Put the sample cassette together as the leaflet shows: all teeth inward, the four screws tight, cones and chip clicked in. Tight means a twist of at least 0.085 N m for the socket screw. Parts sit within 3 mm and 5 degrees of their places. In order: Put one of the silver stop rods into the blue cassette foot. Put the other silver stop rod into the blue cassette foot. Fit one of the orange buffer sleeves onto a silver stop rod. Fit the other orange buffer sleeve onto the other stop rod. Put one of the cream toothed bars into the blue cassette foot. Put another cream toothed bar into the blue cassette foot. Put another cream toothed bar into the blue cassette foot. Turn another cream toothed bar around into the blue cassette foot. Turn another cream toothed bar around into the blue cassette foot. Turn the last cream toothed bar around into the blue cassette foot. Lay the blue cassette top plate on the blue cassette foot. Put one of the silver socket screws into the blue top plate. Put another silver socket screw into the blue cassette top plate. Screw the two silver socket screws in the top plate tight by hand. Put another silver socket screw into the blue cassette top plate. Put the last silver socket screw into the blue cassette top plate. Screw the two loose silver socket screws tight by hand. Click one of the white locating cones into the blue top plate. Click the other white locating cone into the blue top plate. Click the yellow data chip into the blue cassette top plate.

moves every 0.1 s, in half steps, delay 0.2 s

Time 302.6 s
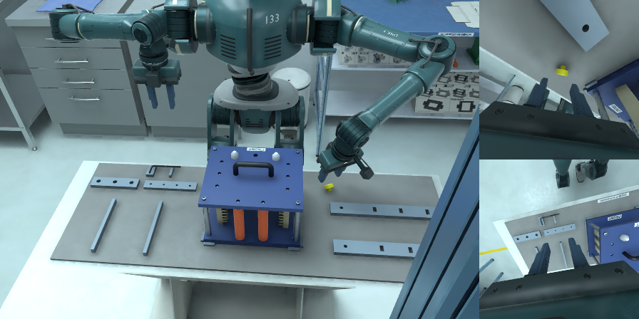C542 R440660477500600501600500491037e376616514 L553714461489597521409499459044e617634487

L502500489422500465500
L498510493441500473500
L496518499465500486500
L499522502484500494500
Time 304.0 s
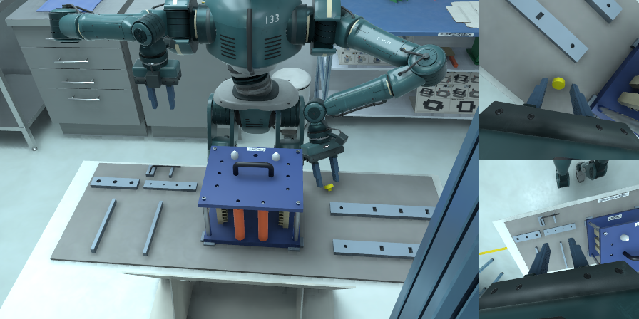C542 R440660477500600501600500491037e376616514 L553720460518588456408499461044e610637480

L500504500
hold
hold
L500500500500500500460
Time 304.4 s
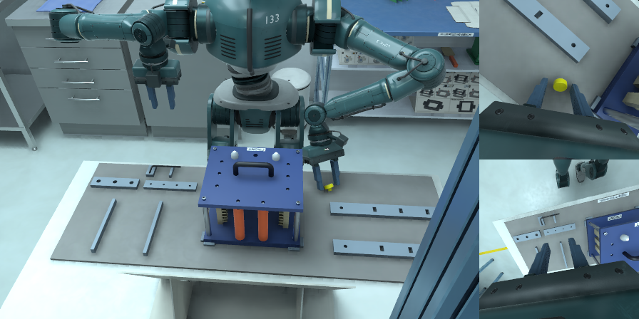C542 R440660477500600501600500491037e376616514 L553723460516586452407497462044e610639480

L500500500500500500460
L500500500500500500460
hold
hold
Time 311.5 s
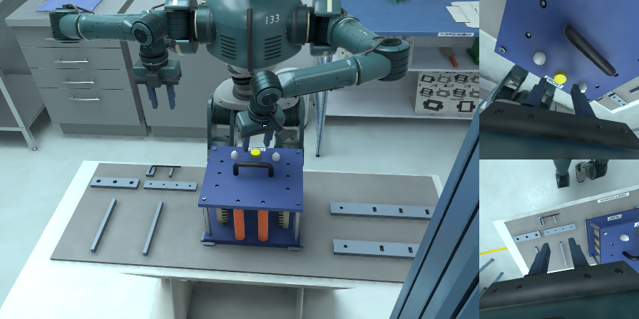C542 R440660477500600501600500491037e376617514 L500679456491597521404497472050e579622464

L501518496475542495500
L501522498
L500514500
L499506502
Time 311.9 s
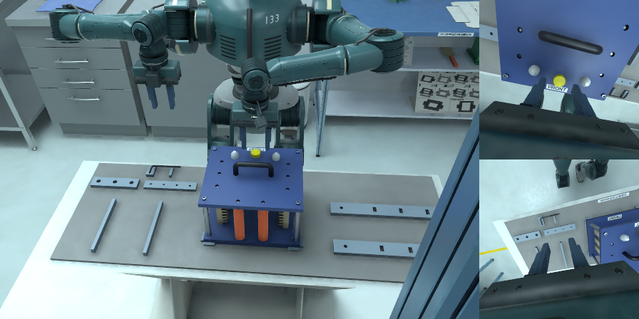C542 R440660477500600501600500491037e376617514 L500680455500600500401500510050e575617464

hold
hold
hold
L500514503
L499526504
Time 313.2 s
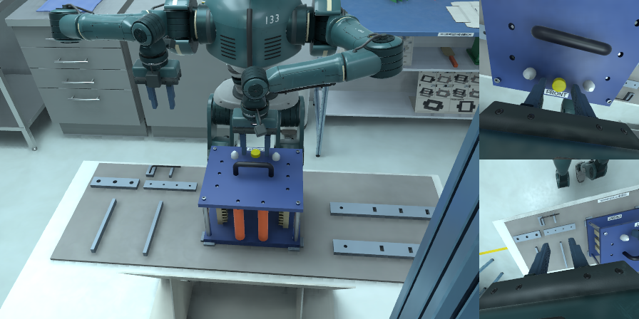C542 R440660477500600501600500491037e376617514 L500685456499600501401499510044e575620463

hold
hold
hold
hold
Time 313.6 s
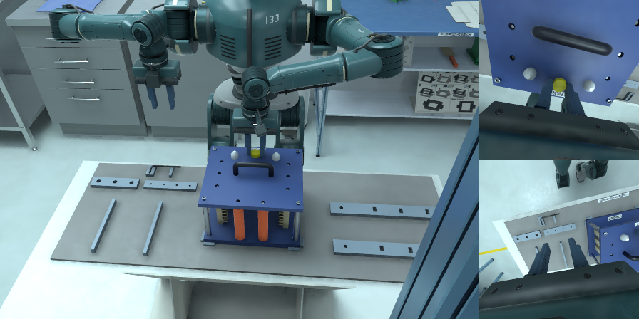C542 R440660477500600501600500491037e376617514 L500685456499600501401499510024e575620463

L498506499
L500514497
L500520497
L500526497
L500528497
hold
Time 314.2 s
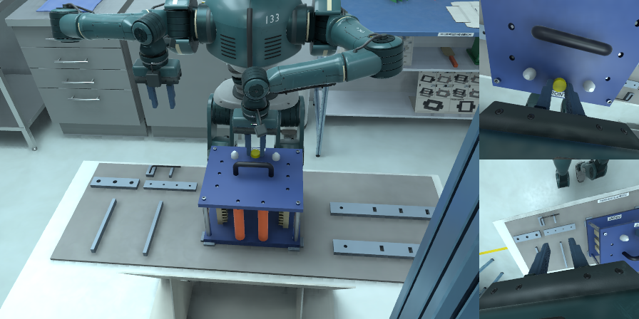C542 R440660477500600501600500491037e376616514 L500686456499600501401499510024e575620463

hold
L500516497
L500508497
L500500497
L500492497
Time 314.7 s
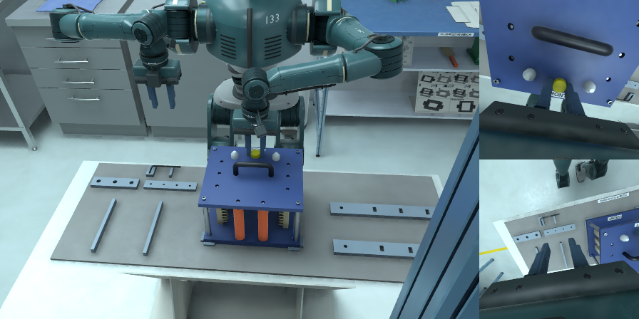C542 R440660477500600501600500491037e376617514 L500686456499600501401499510024e575620463

hold
hold
hold
hold
L500490497497500500518
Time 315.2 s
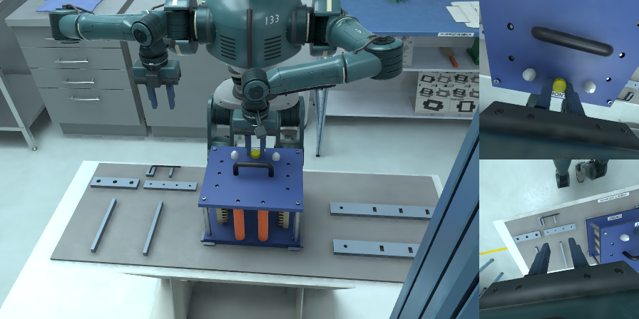C542 R440660477501600501600500490037e376617514 L500686456499600502401499510024e575620463

hold
hold
hold
L500500500
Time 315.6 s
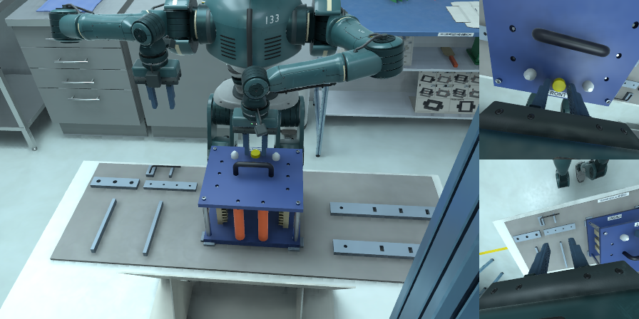C542 R440660477500600501600500491037e376616514 L500684455499600501401499510038e575620463

L500490500
L503476503
L523464504
L549458508
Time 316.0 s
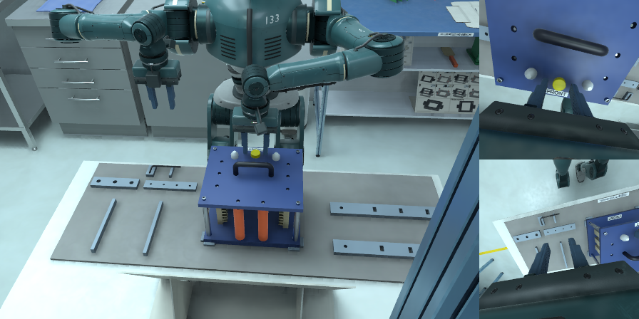C542 R440660477500600501600500491037e376617514 L500683455499600501401499510042e575619463

L579460510e579478531
L602466514
L616468518
L623466519
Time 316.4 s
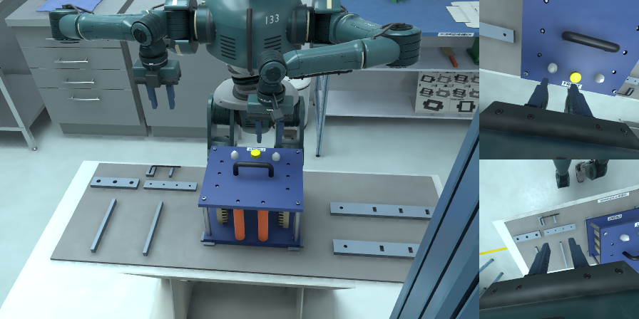C542 R440660477501600501600500491037e376617514 L512675457499600500401499510042e585615467

L626464519501500498500
L625464520e597506586
L618468519e588512588
L609470517e570516584
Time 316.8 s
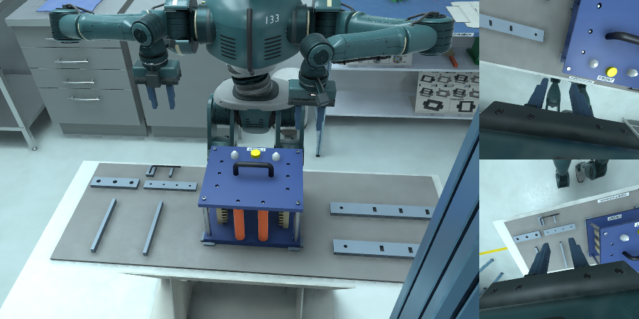C542 R440660477501600501600500491037e376617514 L538668461499600500401499510042e608616481

L592476513
L573480510
L549486508
L529492503
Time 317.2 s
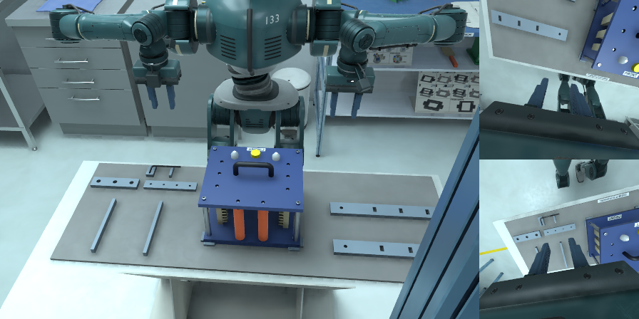C542 R440660477501600501600500491037e376617514 L559662464499600501401499510042e623619498

L513498500
hold
hold
L500500500
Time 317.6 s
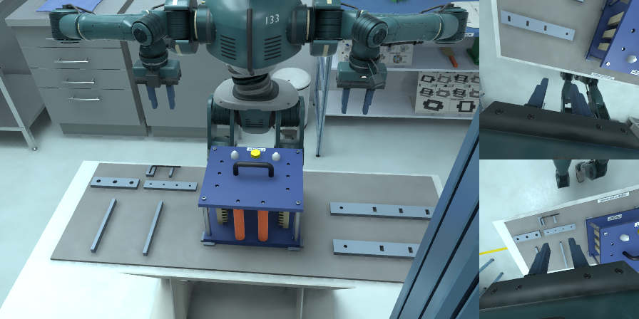C542 R440660477501600501600500490037e376617514 L564660465499600501401499510042e627621504

hold
hold
hold
hold
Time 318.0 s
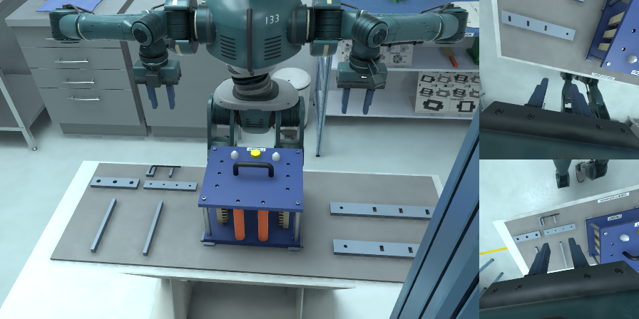C542 R440660477500600501600500491037e376617514 L564660465499600501401499510042e627621504

hold
hold
hold
hold
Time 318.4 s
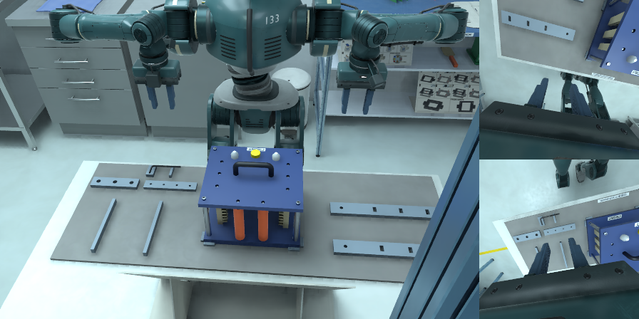C542 R440660477500600501600500491037e376617514 L564660465499600501401499510042e627621504

done
